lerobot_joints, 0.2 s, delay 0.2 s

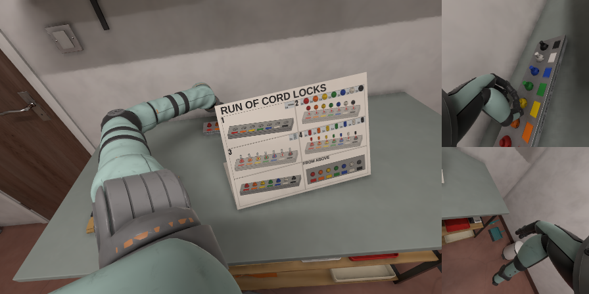R joints 104 82 -65 132 -129 102 -136, 428 -185 278, -1 0 -100, 100 0 -1, 81, tips 13 -10 103, 18 89 104, 3 90 105. L joints -16 81 15 79 85 -52 35, 381 697 32, 1 0 -100, -84 -55 0, 0, tips 14 -33 89, 17 -43 90, 5 -37 56. Torso joints 228. Base. Head 62 39. Camera 106 77 517, 26 68 -68, 88 -46 -13
{"right_j1.pos": 104.0, "right_j2.pos": 81.7, "right_j3.pos": -64.9, "right_j4.pos": 132.3, "right_j5.pos": -129.4, "right_j6.pos": 102.4, "right_j7.pos": -135.5, "right_grip.pos": 100, "right_thumb_x.pos": 12.6, "right_thumb_y.pos": -10.4, "right_thumb_z.pos": 103.3, "right_index_x.pos": 17.8, "right_index_y.pos": 89.0, "right_index_z.pos": 104.3, "right_middle_x.pos": 3.4, "right_middle_y.pos": 89.6, "right_middle_z.pos": 105.3, "left_j1.pos": -16.4, "left_j2.pos": 80.8, "left_j3.pos": 15.3, "left_j4.pos": 79.4, "left_j5.pos": 85.4, "left_j6.pos": -51.9, "left_j7.pos": 35.3, "left_grip.pos": 0, "left_thumb_x.pos": 13.9, "left_thumb_y.pos": -33.4, "left_thumb_z.pos": 88.9, "left_index_x.pos": 17.2, "left_index_y.pos": -42.9, "left_index_z.pos": 90.1, "left_middle_x.pos": 5.5, "left_middle_y.pos": -36.8, "left_middle_z.pos": 56.2, "t1.pos": 228.0, "forward.pos": 0.0, "left.pos": 0.0, "turn_left.pos": 0.0, "pan.pos": 62.5, "tilt.pos": 39.4}

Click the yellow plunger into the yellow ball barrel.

{"right_j1.pos": 104.2, "right_j2.pos": 81.1, "right_j3.pos": -65.2, "right_j4.pos": 131.8, "right_j5.pos": -129.7, "right_j6.pos": 102.7, "right_j7.pos": -135.6, "right_grip.pos": 100, "right_thumb_x.pos": 12.6, "right_thumb_y.pos": -10.3, "right_thumb_z.pos": 103.3, "right_index_x.pos": 17.8, "right_index_y.pos": 89.0, "right_index_z.pos": 104.3, "right_middle_x.pos": 3.4, "right_middle_y.pos": 89.6, "right_middle_z.pos": 105.3, "left_j1.pos": -13.4, "left_j2.pos": 79.5, "left_j3.pos": 12.1, "left_j4.pos": 77.4, "left_j5.pos": 84.2, "left_j6.pos": -51.4, "left_j7.pos": 34.7, "left_grip.pos": 0, "left_thumb_x.pos": 16.9, "left_thumb_y.pos": -48.5, "left_thumb_z.pos": 80.3, "left_index_x.pos": 19.2, "left_index_y.pos": -29.6, "left_index_z.pos": 80.7, "left_middle_x.pos": 5.4, "left_middle_y.pos": -37.1, "left_middle_z.pos": 56.0, "t1.pos": 227.7, "forward.pos": -0.1, "left.pos": 0.1, "turn_left.pos": 0.0, "pan.pos": 62.4, "tilt.pos": 39.4}
